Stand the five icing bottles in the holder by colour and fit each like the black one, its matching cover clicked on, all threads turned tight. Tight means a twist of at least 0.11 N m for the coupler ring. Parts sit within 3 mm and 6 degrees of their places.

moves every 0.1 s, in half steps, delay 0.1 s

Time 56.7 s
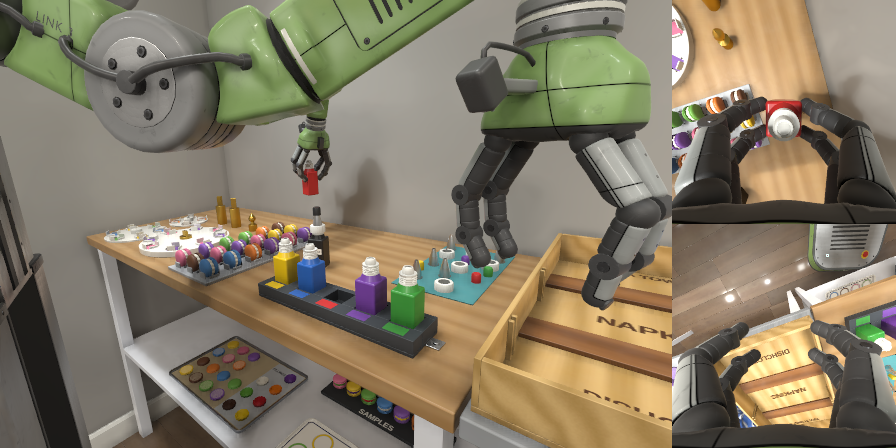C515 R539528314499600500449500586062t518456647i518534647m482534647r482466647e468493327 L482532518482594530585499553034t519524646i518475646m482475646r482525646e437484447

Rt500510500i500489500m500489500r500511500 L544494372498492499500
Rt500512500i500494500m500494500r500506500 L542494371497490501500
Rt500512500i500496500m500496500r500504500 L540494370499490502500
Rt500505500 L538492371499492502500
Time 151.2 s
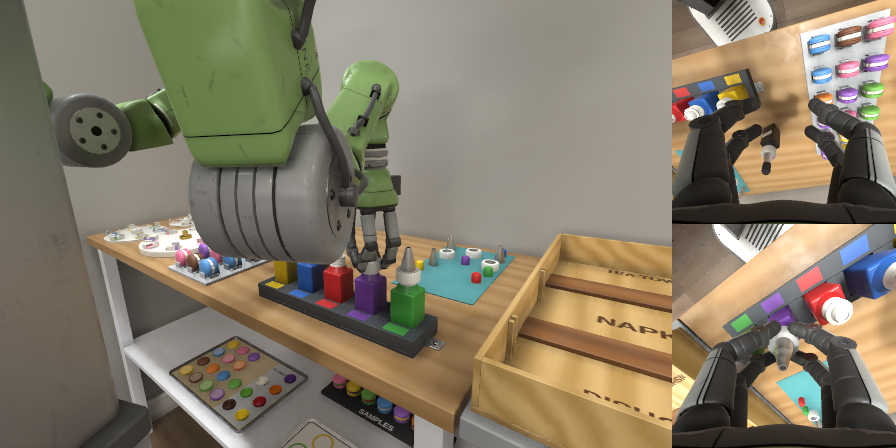C515 R513553383500600499466501594006t520490645i518512645m482512646r482487646e490513313 L453534435499600500442500581052t519534646i518466646m482466646r482534646e413498375

hold
hold
hold
Rt499497499i500471484m500494497r500530484
Rt500491499i500482492m500505499r500519492
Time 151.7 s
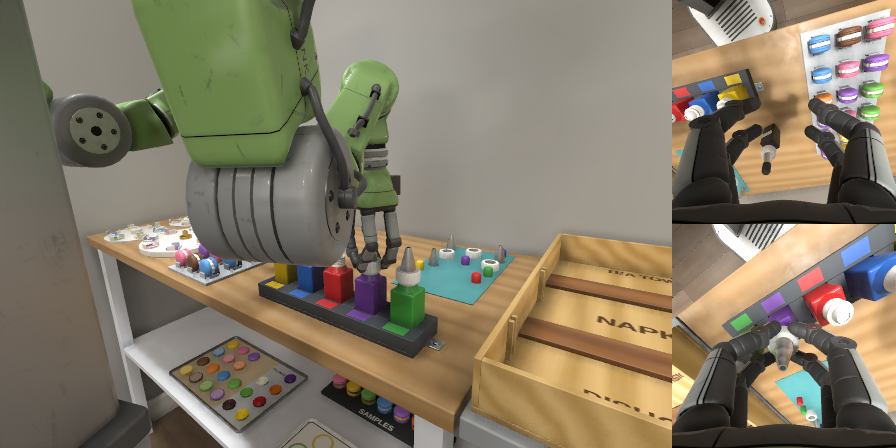C515 R513553383500600500464500593006t520490645i518512645m482512646r482487646e490513313 L453534435499600500442500581052t519534646i518466646m482466646r482534646e413498375

Rt500493497
Rt500493497m500505499r500519491
Rt500493500m500506499
Rt500497502m500507499
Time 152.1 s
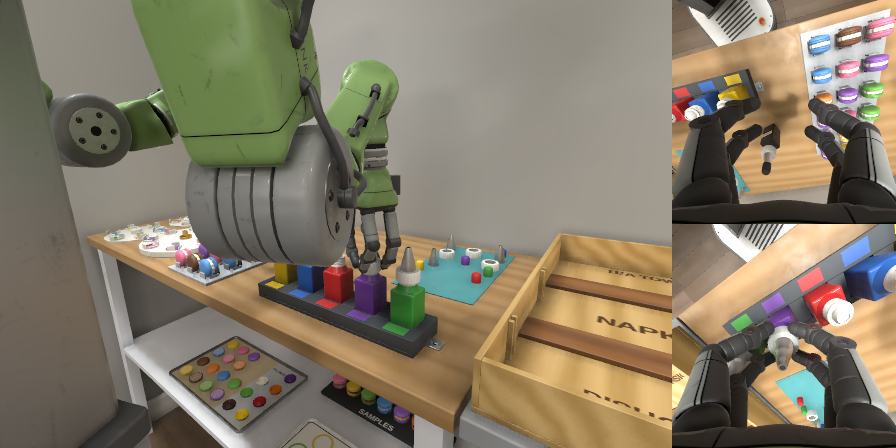C515 R513553383500600500464500593015t520481642i518512646m482517645r482487646e490513313 L453534435499600500442500581052t519534646i518466646m482466646r482534646e413498375

Rt500500503i500489495m500508501r500512495
hold
hold
hold
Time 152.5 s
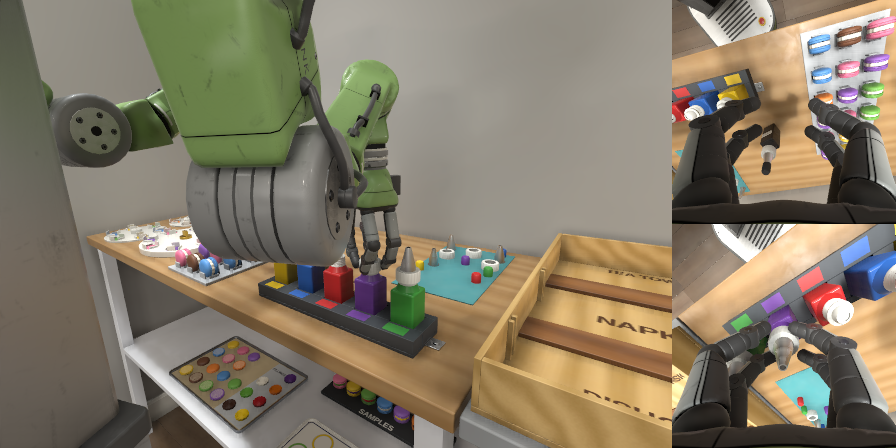C515 R513553383500600500464500593017t520480645i518513646m482526645r482486646e490513313 L453534435499600500442500581052t519534646i518466646m482466646r482534646e413498375

Rm500498501
Ri500491496r500509496
Ri500507500m500498500r500493500
Ri500505499r500495499
Ri500505499r500495499
Ri500505499r500495499
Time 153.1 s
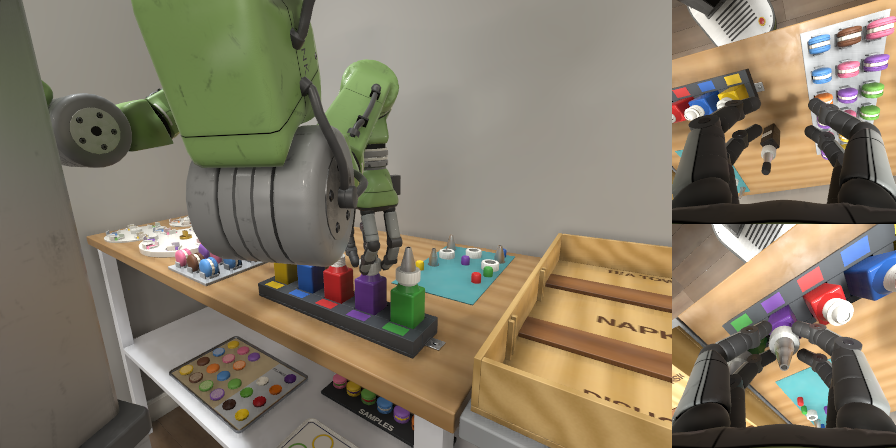C515 R513553383500600500464500593022t520480645i518518645m482523646r482482645e490513313 L453534435499600500442500581052t519534646i518466646m482466646r482534646e413498375

R499500498i500507500r500493500
Rt499499501i500507501r500495501
Rt499498501i500504501
Rt499498501i500502501m500501500r500499501
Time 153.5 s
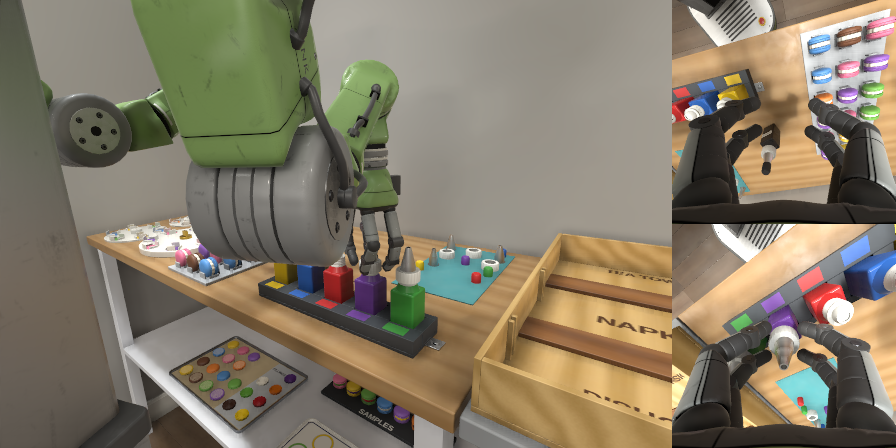C515 R513553383500600500464500593030t519478646i518525646m482524646r482476646e490513313 L453534435499600500442500581052t519534646i518466646m482466646r482534646e413498375

Ri500500501m500501501
Rt499499501
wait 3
R499484498t500499500i500499500m500499500r500501500
R499470498
R500460500
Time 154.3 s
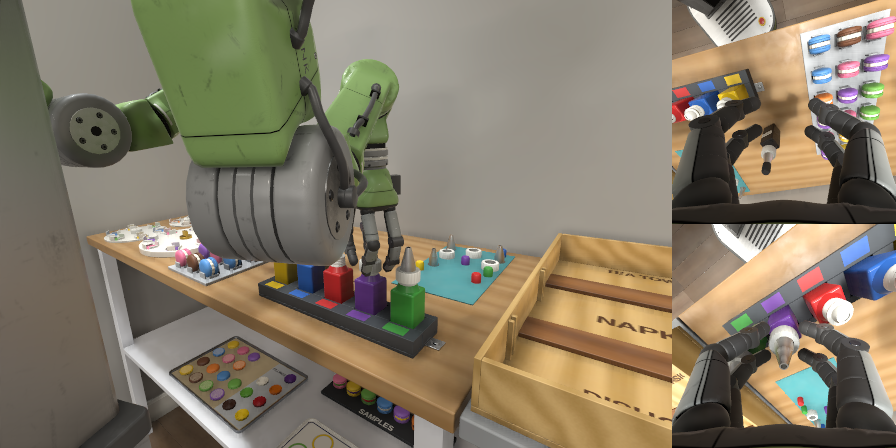C515 R513551383500600500464500593031t518477647i518524646m482524647r482476646e490512313 L453534435499600500442500581052t519534646i518466646m482466646r482534646e413498375

R500452504500496500500
R503434523500484500500
R507422547500470500500
R519436581500450500500
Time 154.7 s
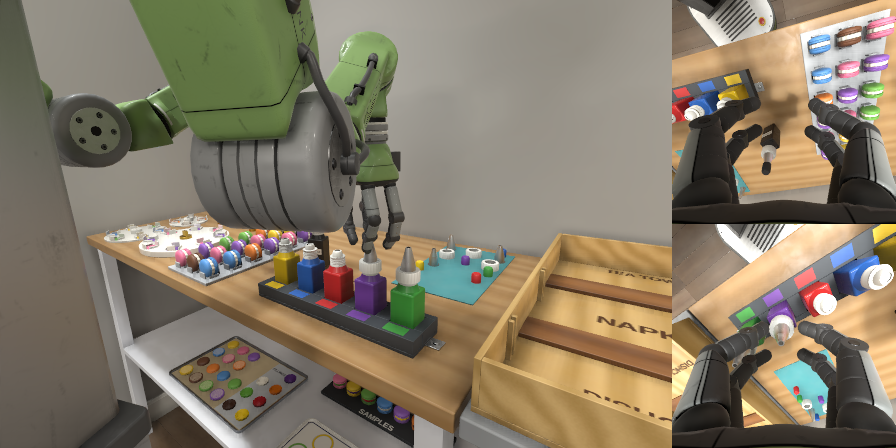C515 R513540386500600500458500591031t518476647i518524646m482524647r482476646e492503319 L453534435499600500442500581052t519534646i518466646m482466646r482534646e413498375

R528464607500432500500e532452601 Le500502500
R540492620502420499500
R550510622502416499500
R564522619502414499500
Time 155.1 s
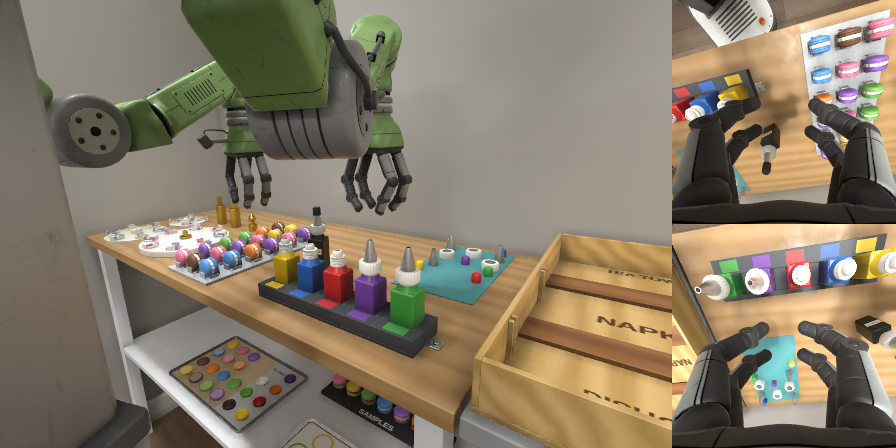C515 R520534408500600499420500560031t518476647i518524646m482524647r482476646e499495342 L453534435500600500442500581052t519534646i518466646m482466646r482534646e413499375

R570522614504412498500
R580522605504412500500
R585526598504416500500
R590540588506420498500
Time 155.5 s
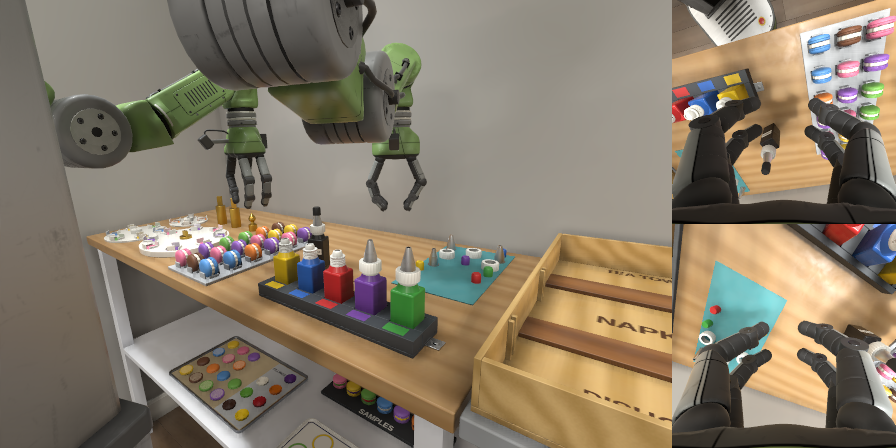C515 R535539430499600498400499503031t518476647i518524646m482524647r482476646e509492364 L453534435499600500442500581052t519534646i518466646m482466646r482534646e413499375

R588558578506428498500
R572578556504444498500
R551588539504462498500
R528578519506480498500
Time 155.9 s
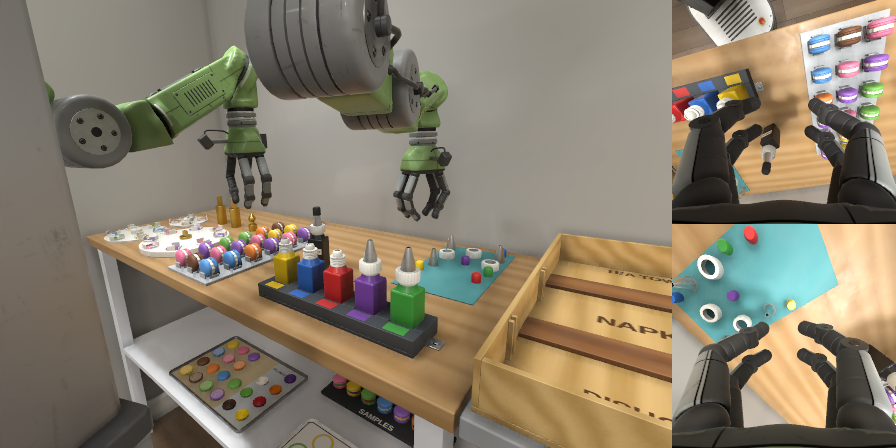C515 R550553445499600497409498458031t518476647i518524646m482524647r482476646e519490377 L453534435499600500442500581052t519534646i518466646m482466646r482534646e412499375

R511554506506492498500
R502530499
R500512500
hold
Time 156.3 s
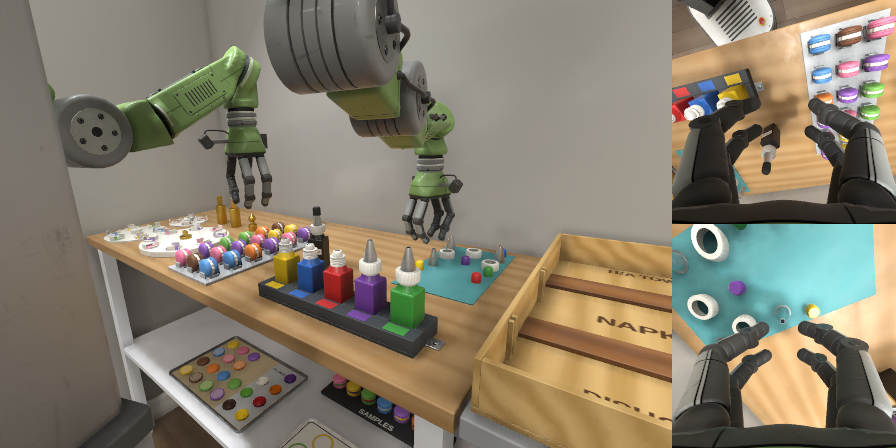C515 R553563446500600499412499452031t518476647i518524646m482524647r482476646e519492378 L453534435499600500442500581052t519534646i518466646m482466646r482534646e412499375

hold
hold
hold
R498506496t500503500i500498500m500497500r500502500
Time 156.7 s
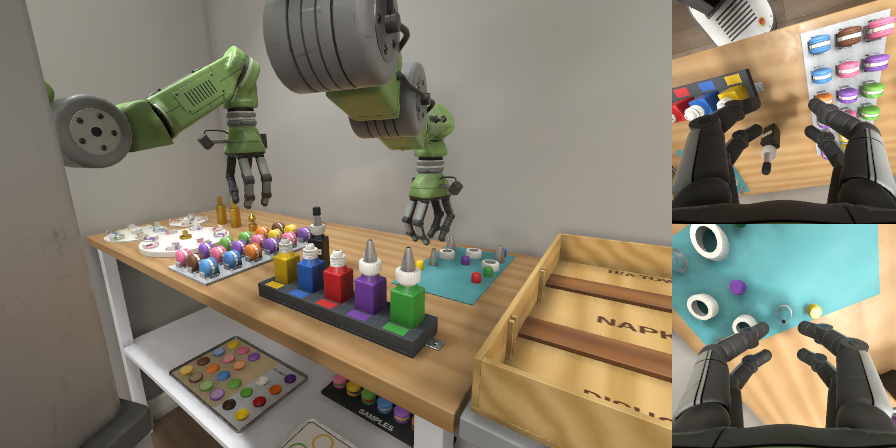C515 R553563447500600500412500452031t518476647i518524646m482524647r482476646e519493378 L453534435499600500442500581052t519534646i518466646m482466646r482534646e413499375

R498514496t500505500i500496500m500495500r500504500
R499522498t500505500i500496500
R500526500t500505500i500496500m500495500r500504500
R497526499t500505500i500496500m500495500r500504500
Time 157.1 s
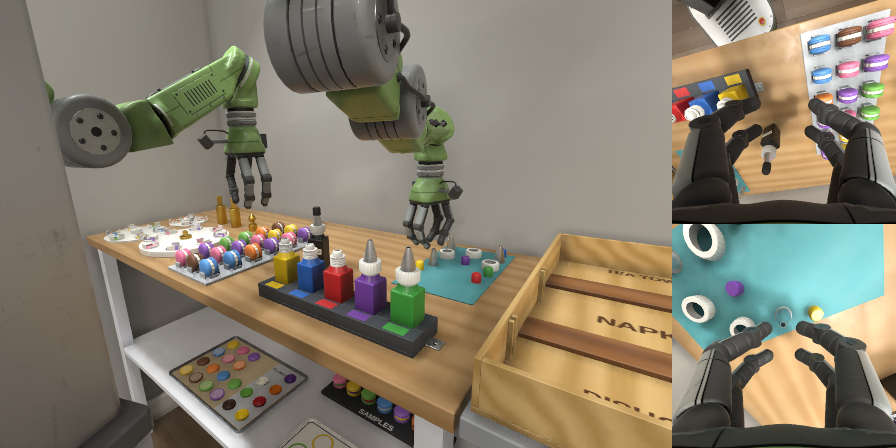C515 R553567447500600500412500452023t518481647i518520646m482520647r482480646e520494378 L453534435499600500442500581052t519534646i518466646m482466646r482534646e413499375

R497520499503498501500t500505500i500496500m500495500
R499512498t500505500i500496500m500495500r500504500
R498506496500500500500t500505500i500496500m500495500r500504500
Rt500505500i500496500m500495500
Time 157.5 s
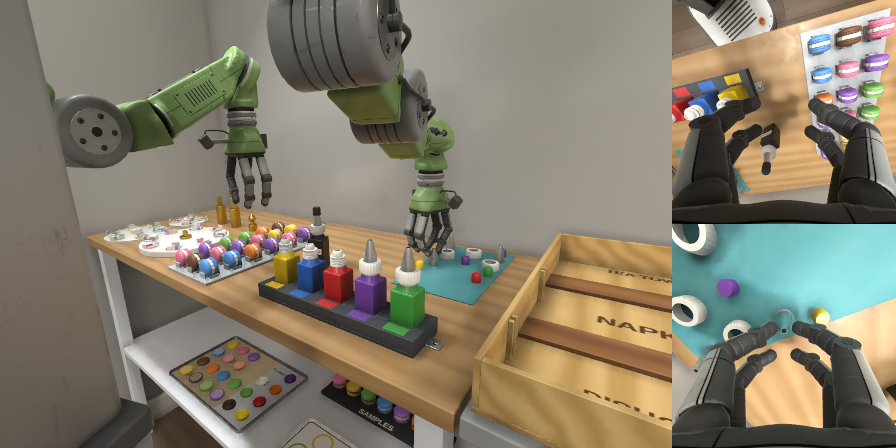C515 R553571447500600500413500452013t518487647i518516646m482514647r482484646e520495378 L453534435499600500442500581052t519534646i518466646m482466646r482534646e413499375

R497500499t500499500i500499500m500495500r500504500
Rt500499500i500501500m500495500r500504501
Rm500495500
R499498498m500495500r500504500
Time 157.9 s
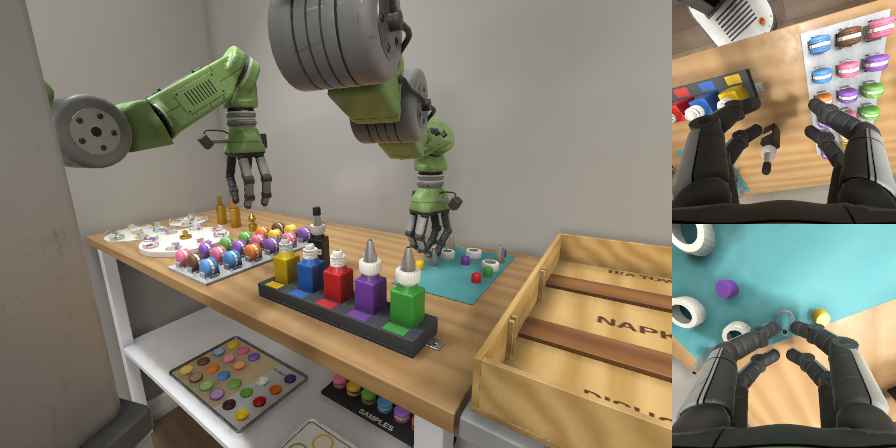C515 R553571447500600500412500452013t518487647i518516647m482508647r482488647e520494378 L453534435499600500442500581052t519534646i518466646m482466646r482534646e413499375

Rr500506500
Rr500506500
Rr500505500
Rt500505498i500494498m500493497r500505497
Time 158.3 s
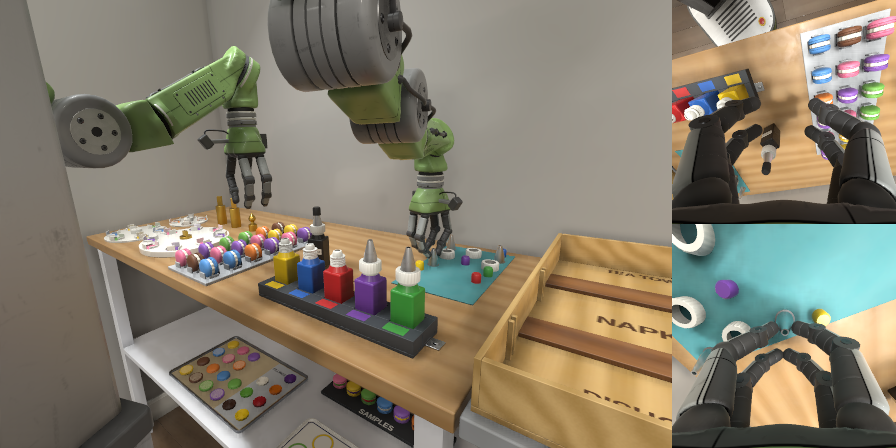C515 R553571447500600500412500452013t518487647i518516647m482506647r482492648e520494378 L453534435499600500442500581052t519534646i518466646m482466646r482534646e413499375

Rt500509496i500489496m500488494r500510494
Ri500489496
hold
R499494498t500506498m500489495
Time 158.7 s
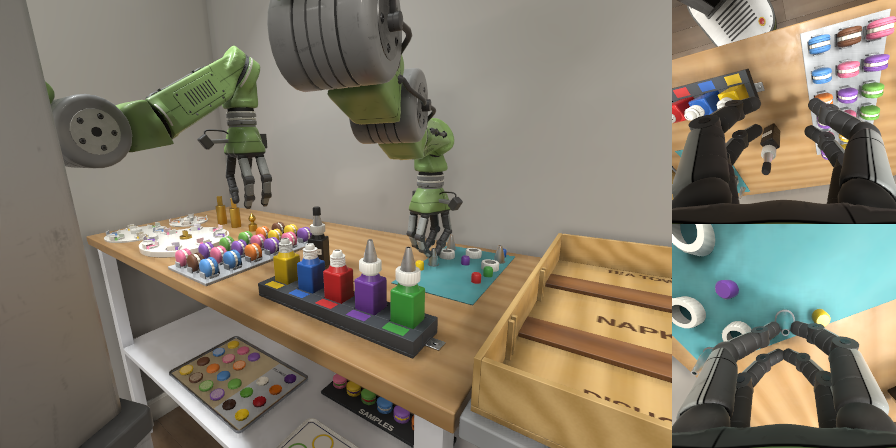C515 R553571447500600500412500452009t518489646i518515646m482504646r482493646e520494378 L453534435499600500442500581052t519534646i518466646m482466646r482534646e413499375

R498480496
R497458497
R493424494500498500500
R486396488500496500500
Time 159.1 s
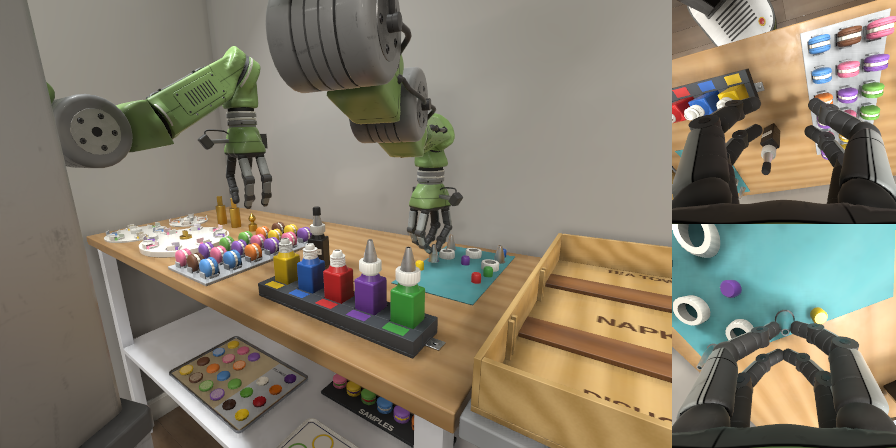C515 R553566447500600500412500452009t518489646i518515646m482504646r482493646e519493377 L453534435499600500442500581052t519534646i518466646m482466646r482534646e413499375

R464392467500488500500
R440404445500478500500
R419428428498472501500
R406446418498468501500
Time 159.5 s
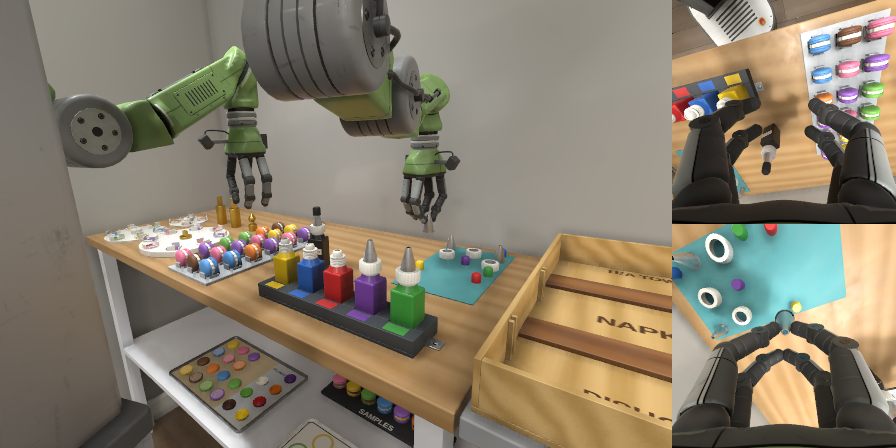C515 R545545439500600502418501443009t518489646i518515646m482504646r482493646e512492366 L453534435499600499442500581052t519534646i518466646m482466646r482534646e413498375

R402462413498464501500
R401468412496464502500
R401472412496464502500e453506416
R400474412496464502500e460514417
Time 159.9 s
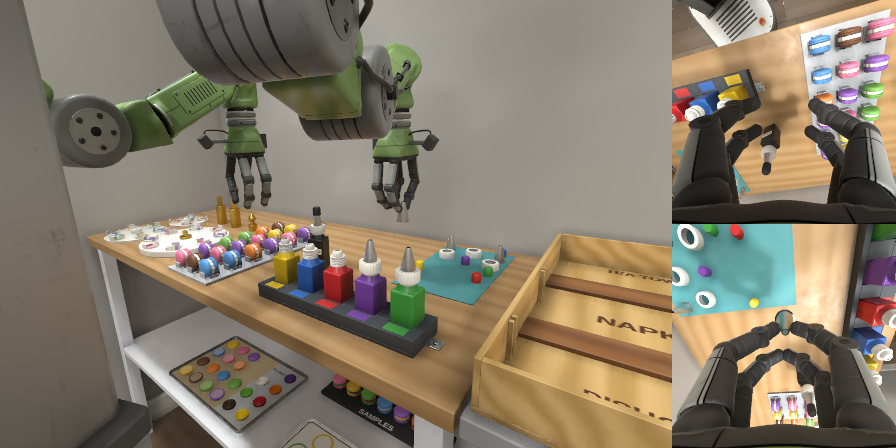C515 R525537422500600502434501425009t518489646i518515646m482504646r482493646e501493347 L453534435499600500442500581052t519534646i518466646m482466646r482534646e413499375

R399480411498464501500e466516415
R399486411498464501500e471508412
R406502416496466502500e482506416
R418518426496470502500
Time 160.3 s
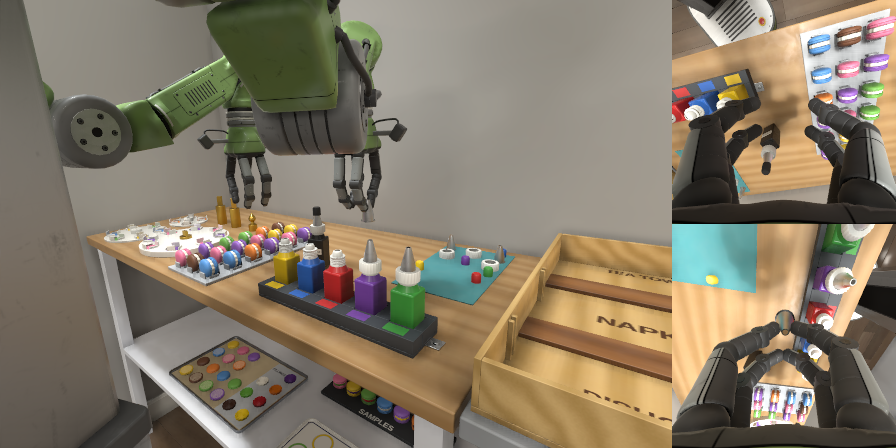C515 R505533404500600502455502411009t518489646i518515646m482504646r482493646e495496329 L453534435499600500442500581052t519534646i518466646m482466646r482534646e413499376

R445532447496478502500
R470536471498488501500
R489528489
R497514497
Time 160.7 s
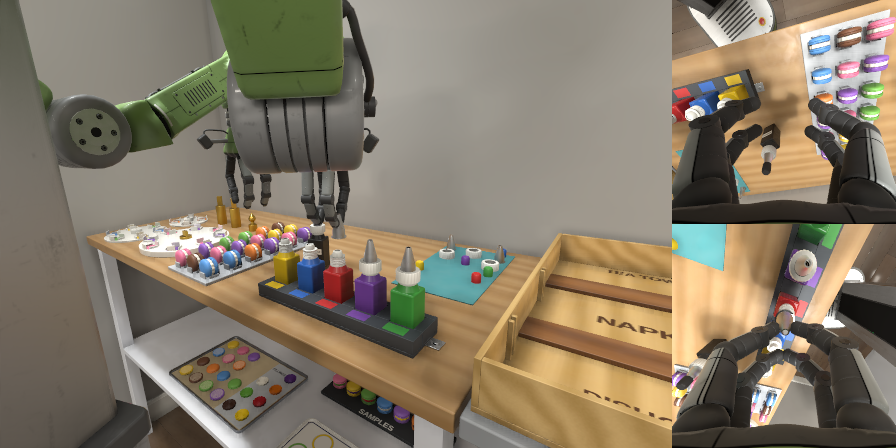C515 R495539395500600501467501406009t518489646i518515646m482504646r482493646e495499321 L453534435499600500442500581052t519534646i518466646m482466646r482534646e413499376

hold
hold
hold
R497510499
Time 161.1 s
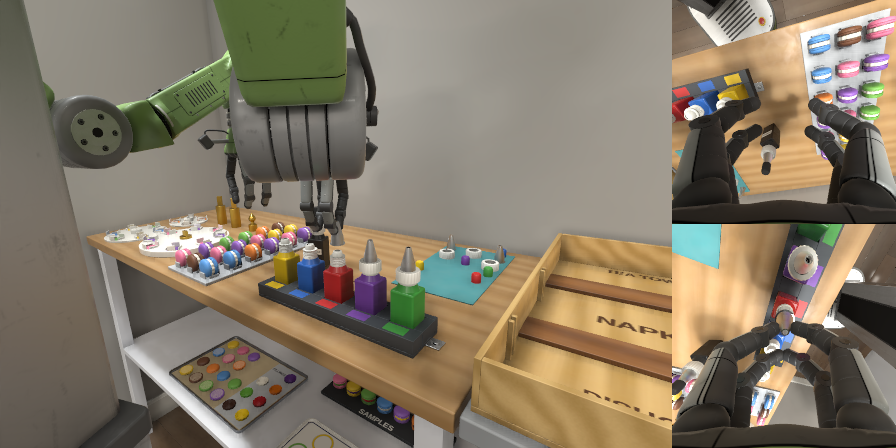C515 R495540395500600501467501406009t518489646i518515646m482504646r482493646e495500321 L453534435499600500442500581052t519534646i518466646m482466646r482534646e413499376

R498520501498500501500
R498524501
R499522498
R499514498
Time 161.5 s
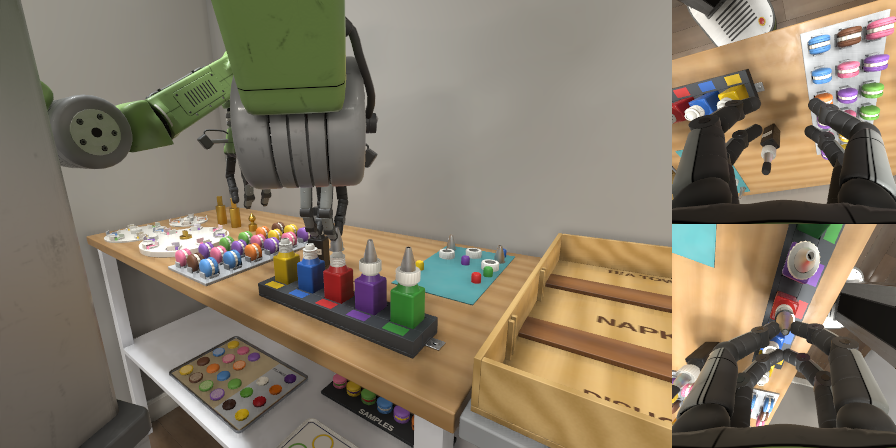C515 R495544396500600500467499406009t518489646i518515646m482504646r482493646e495502322 L453534435499600500442500581052t519534646i518466646m482466646r482534646e413499376

R499506498
hold
hold
hold
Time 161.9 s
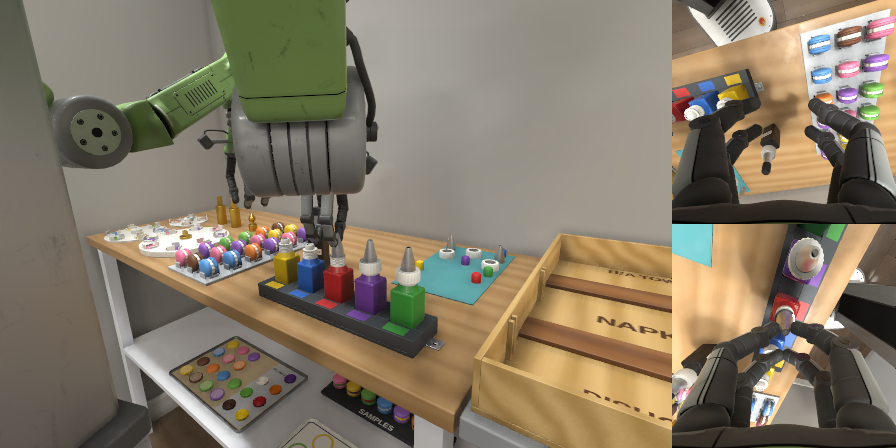C515 R495546396500600500467500406009t518489646i518515646m482504646r482493646e495503321 L453534435499600500442500581052t519534646i518466646m482466646r482534646e413499376

Rt500503499i500495498m500495498r500505498
R498498496t499500500i500499500m500499500r500501500
Rt500499500i500501500m500501500r500499500
Rt500498500i500502500m500502500r500498500
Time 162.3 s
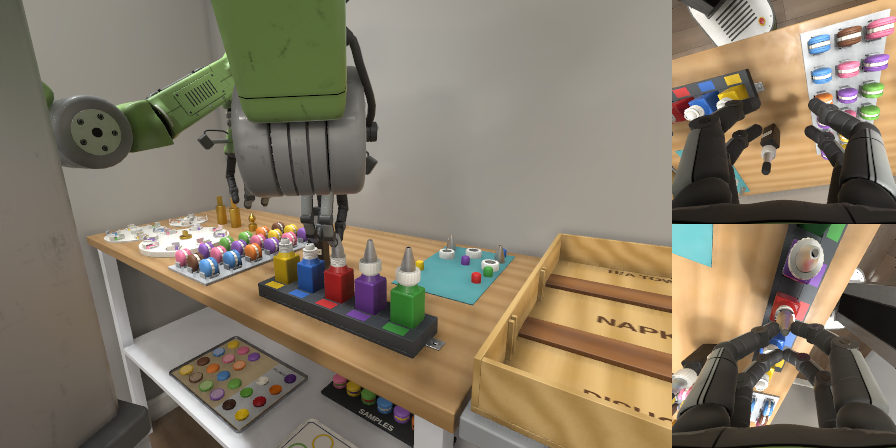C515 R495546396500600500467500406011t518488647i518515646m482505647r482492647e495503321 L453534435499600500442500581052t519534646i518466646m482466646r482534646e413499376

R498496496t500498500i500502500m500502500
R499492498t500497500i500503500m500503500r500497500
R499484498t500492500i500508500m500513500r500489500
R500476500t500487500i500514500m500519500r500484500
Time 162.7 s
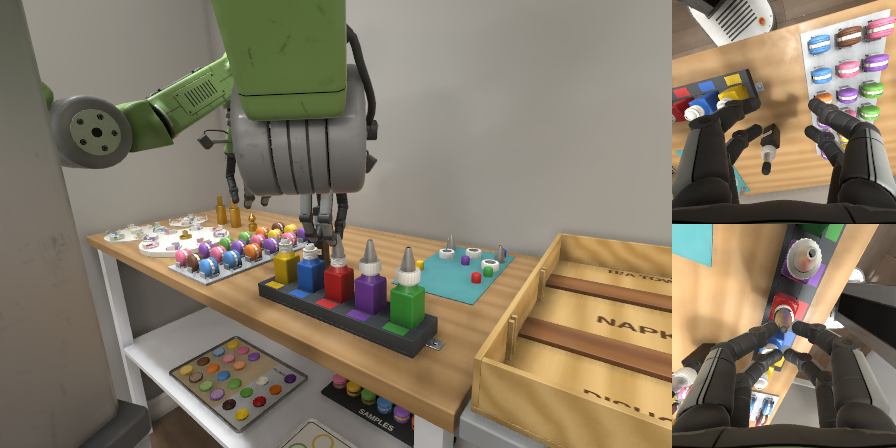C515 R495544395500600500467500406016t518485647i518518646m482507647r482489647e495502321 L453534435499600500442500581052t519534646i518466646m482466646r482534646e413499376

R504466500500498500500t500488500i500513500m500519500r500484500
R515464504500492500500i500508500
R544464516500480500500i500501500
R576468531500466500500i500498500e504478544
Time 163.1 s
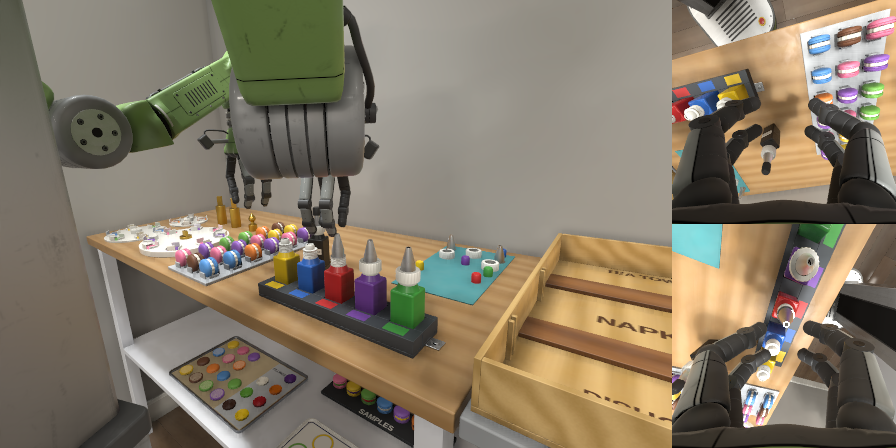C515 R497538397499600500471500404042t518472647i518531647m482527647r482473647e495497324 L453534435499600500442500581052t519534646i518466646m482466646r482534646e413499376

R602482539500456500500e509488557
R613498545502450499500e519496566
R618508547501448497500e529498568
R616514548501448497500
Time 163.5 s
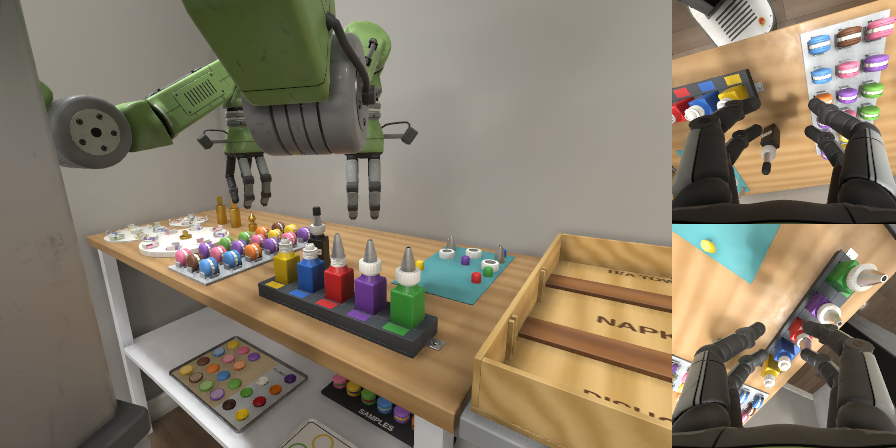C515 R518535405499600499502499400040t518472647i518529647m482528647r482472647e498495337 L453534435500600500442500581052t519534646i518466646m482466646r482534646e413499376

R615518546501448497500
R615522546504448498500
R615524546504450498500
R614528547503450497500
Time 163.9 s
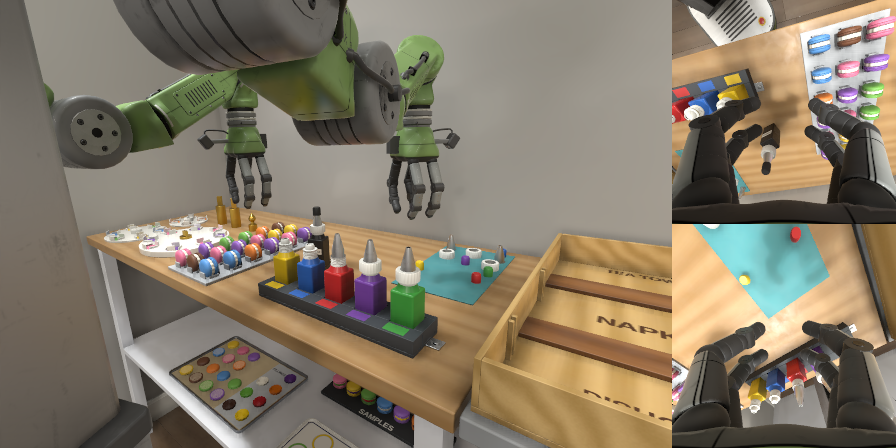C515 R542540415498600499538500407040t518472647i518528647m482528647r482472647e509493351 L453534435500600500442500581052t519534646i518466646m482466646r482534646e413499375

R613532545503450497500
R611538546503450497500
R608544545503452497500
R603552543503454497500
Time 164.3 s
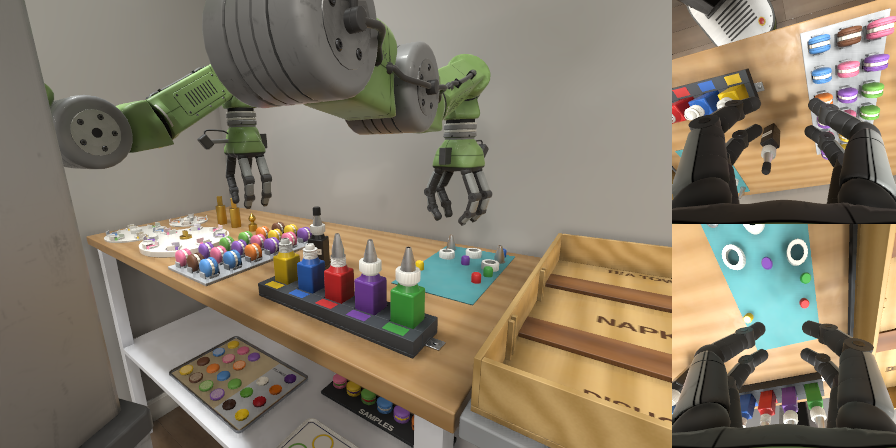C515 R566547425499600499567500426040t518472647i518528647m482528647r482472647e523490365 L453534435500600500442500581052t519534646i518466646m482466646r482534646e413499375

R587562537504460498500
R569568529504468498500
R541560519503480497500
R517544510503490497500
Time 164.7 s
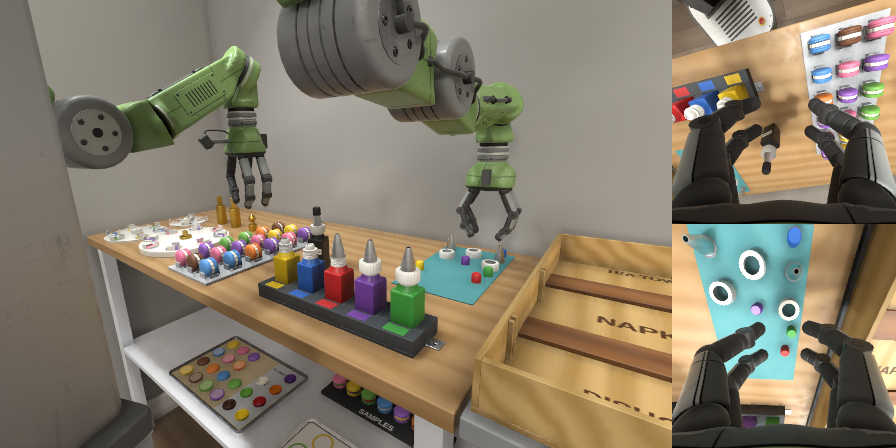C515 R583560432499600499584500446040t518472647i518528647m482528647r482472647e535487374 L453534435499600500442500581052t519534646i518466646m482466646r482534646e413499375

R502526504
hold
R496500502
R496500500
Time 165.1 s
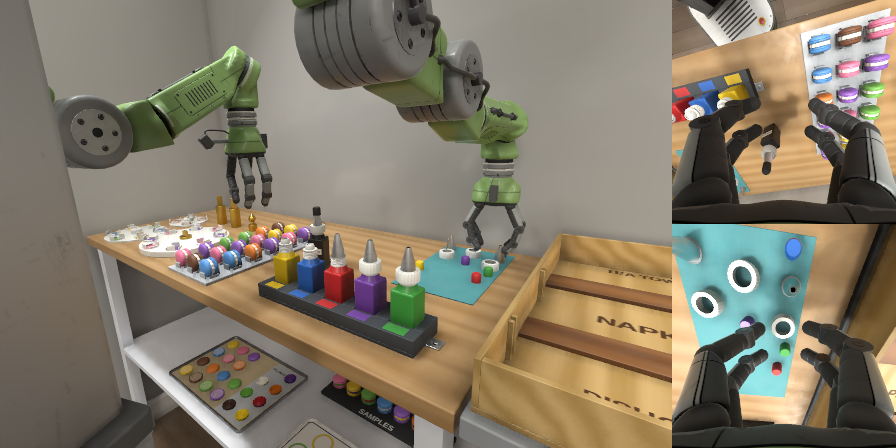C515 R585565433500600500585500448040t518472647i518528647m482528647r482472647e535488375 L453534435499600500442500581052t519534646i518466646m482466646r482534646e413499375

R497500499
hold
R497500499t500503500i500497500m500497500r500503500
R497508499t500505500i500495500m500495500r500505500
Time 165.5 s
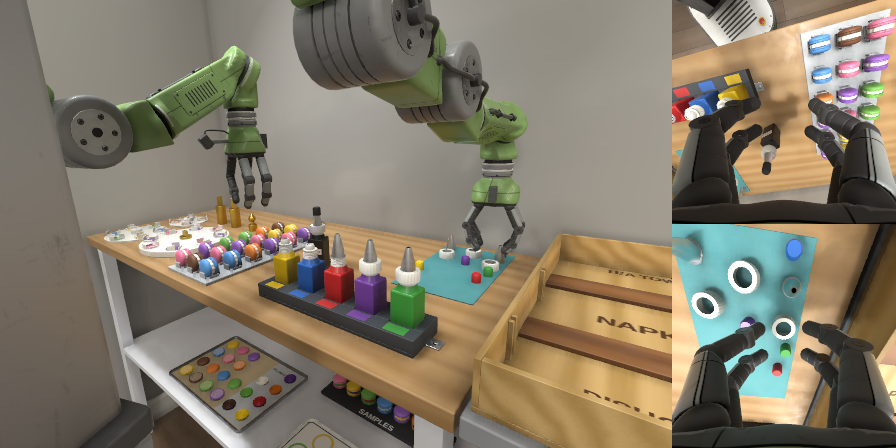C515 R585565433500600500585500448040t518472647i518528647m482528647r482472647e535488375 L453534435499600500442500581052t519534646i518466646m482466646r482534646e413499375

R496518500t500505500m500495500r500505500
R496528500t500505500i500495500m500495500r500505500
R497534499t500505500i500495500m500495500r500505500
R497534499502500499500t500505500i500495500m500495500r500505500
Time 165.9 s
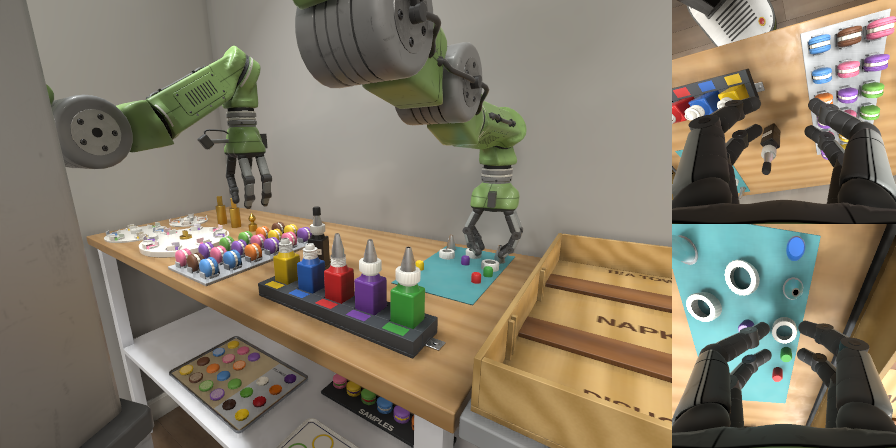C515 R584570433500600500585500448029t518478647i518523647m482523647r482477647e536489376 L453534435499600500442500581052t519534646i518466646m482466646r482534646e413499375

R497528499t500505500i500495500m500495500r500505500
R499518498t500505500i500495500m500494500r500505500
R499508498t500505500i500495500m500495500r500505500
Rt500503500i500495500m500499500r500505500
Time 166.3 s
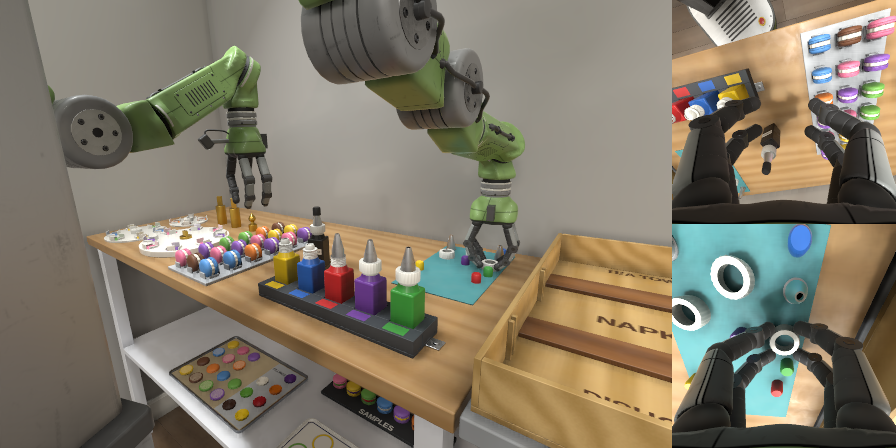C515 R584575433500600500585500448017t518484647i518517647m482517647r482483647e537490376 L453534435499600500442500581052t519534646i518466646m482466646r482534646e413499375

Rt500500499i500498500r500500499
Rt500504498i500495498m500493497r500506497
Rt500508497i500489496m500486495r500511496
Rr500511496
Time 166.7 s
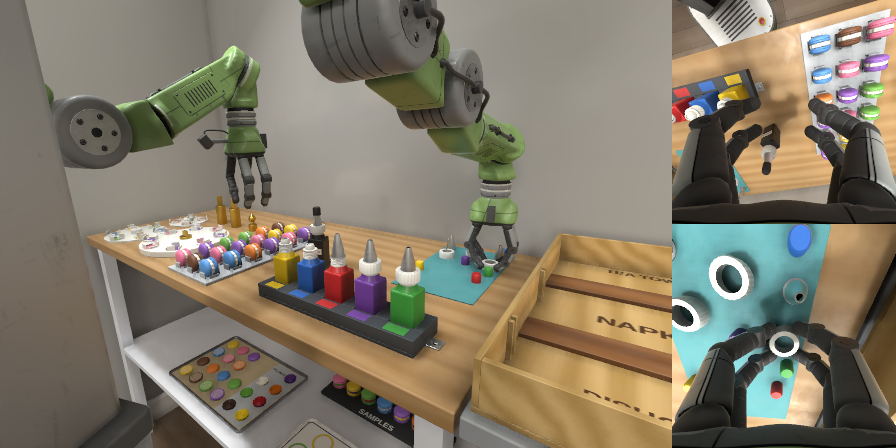C515 R584576433500600500585500448014t518485646i518515647m482516647r482484646e537490376 L453534435499600500442500581052t519534646i518466646m482466646r482534646e413499375

Rm500489496
hold
hold
R495482498
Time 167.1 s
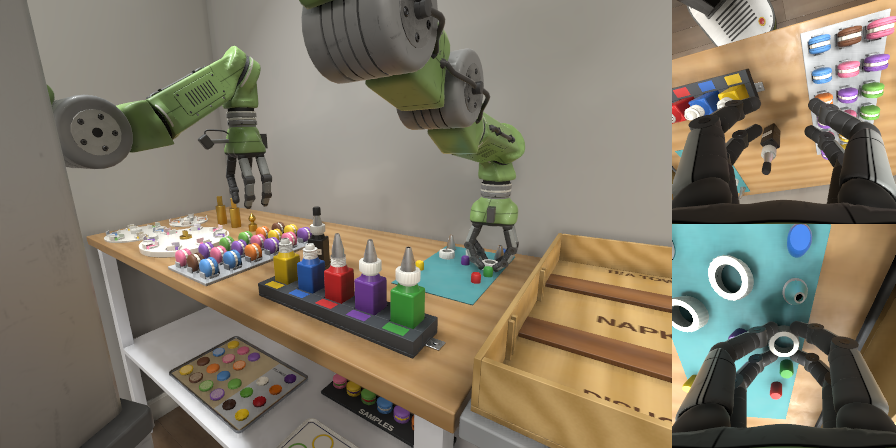C515 R584576433500600500585500448012t519487646i518514646m482514646r482484646e536490376 L453534435499600500442500581052t519534646i518466646m482466646r482534646e413499375

R490460498500498500500
R472432497500494500500
R449414492500490500500t500507497i500490496m500489496r500511496
R420414486500486500500t500508496i500489495m500488495r500513495
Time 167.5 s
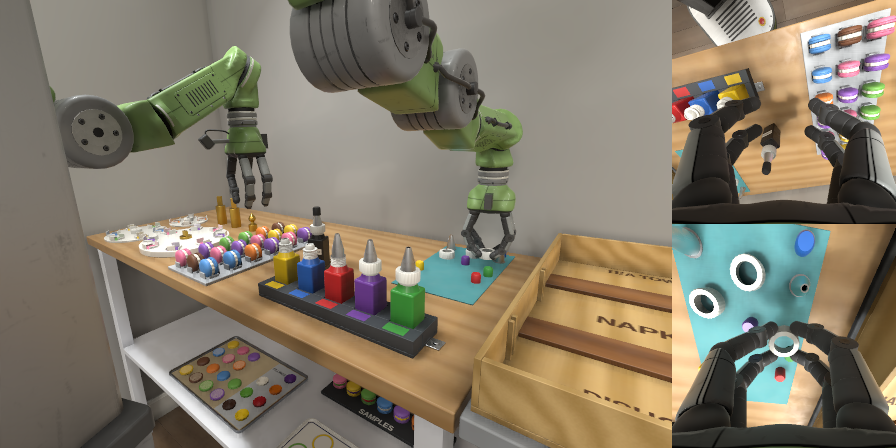C515 R579564433500600501587500451012t519487646i518514646m482514646r482485646e531491372 L453534435499600500442500581052t519534646i518466646m482466646r482534646e413499375

R399428482498482501500t500509497i500487495m500486495r500514495
R385444475498480501500t500509496i500487494r500515494
R381454470498478501500
R380462464498476501500
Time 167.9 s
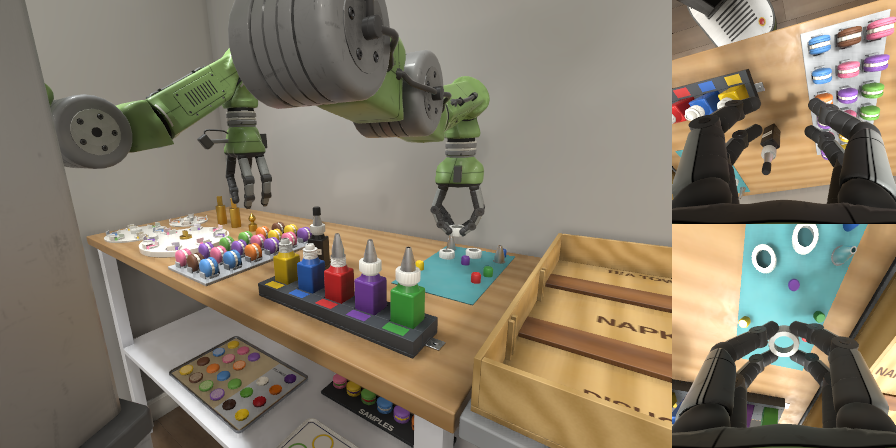C515 R558551428501600501593500464009t520488646i518513645m482513646r482487645e516493362 L453534435499600500442500581052t519534646i518466646m482466646r482534646e413499375

R381464462496476502500m500487495
R385464454496476502500
R387464448497476503500
R390466441499476503500e454506433 Le501498502
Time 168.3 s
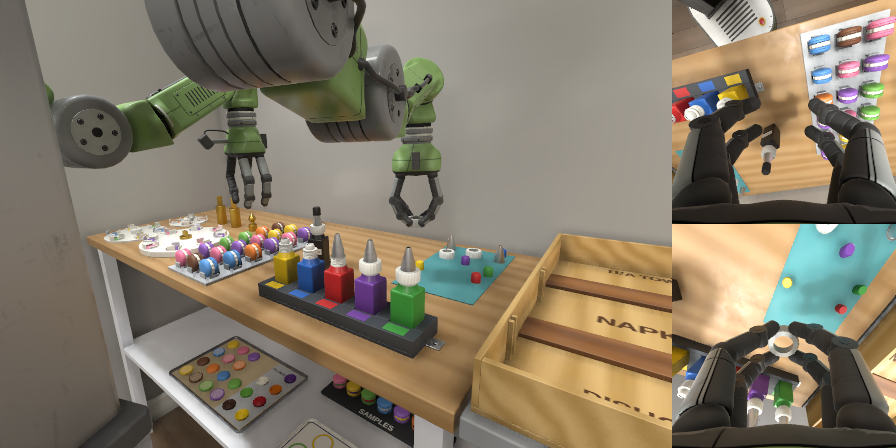C515 R534544419501600501598499480008t520488645i518513645m482512646r482487645e504493348 L453534435499600500442500581052t519534646i518466646m482466646r482534646e413499375

R391468438498476501500e458514431 Le500496500
R394470430498476501500
R398472428496476502500
R406480427497478503500
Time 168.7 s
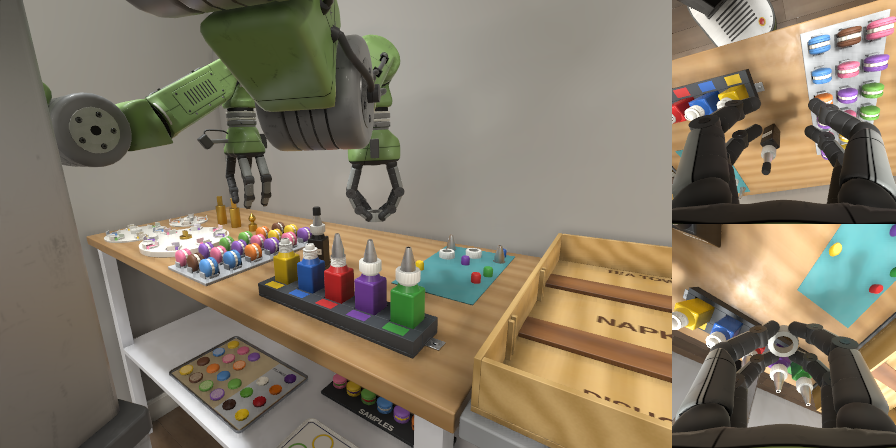C515 R513537406501600501600499497008t520488645i518513645m482512646r482487645e496494332 L453534435499600500442500581052t519534646i518466646m482466646r482534646e413498375

R416488431499480503500
R440500445498486501500
R463510464496490502500
R481512482
